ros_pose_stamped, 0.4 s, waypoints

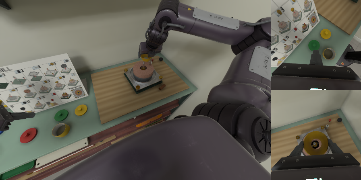R 544 -332 1099, 54 -18 -82, -30 -95 0, 83. L 482 341 1016, 25 -43 -87, -87 -50 0, 0. Base. Head -27 54. Camera 120 -32 1438, 51 -27 -82, -46 -89 0
right_pose: {position: {x: 0.5445, y: -0.3324, z: 1.0985}, orientation: {x: 0.943, y: -0.145, z: 0.295, w: 0.048}}
right_gripper: {position: 0.0829}
left_pose: {position: {x: 0.4824, y: 0.3409, z: 1.0164}, orientation: {x: 0.837, y: -0.483, z: 0.225, w: 0.127}}
left_gripper: {position: 0.0000}
base: {forward: 0.0000, left: 0.0000, turn_left: 0.000}
head: {pan: -0.476, tilt: 0.951}

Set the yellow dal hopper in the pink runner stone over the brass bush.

right_pose: {position: {x: 0.5517, y: -0.3227, z: 1.0406}, orientation: {x: 0.937, y: -0.180, z: 0.295, w: 0.056}}
right_gripper: {position: 0.0805}
left_pose: {position: {x: 0.4817, y: 0.3410, z: 1.0166}, orientation: {x: 0.837, y: -0.483, z: 0.225, w: 0.127}}
base: {forward: 0.0000, left: 0.0000, turn_left: -0.001}
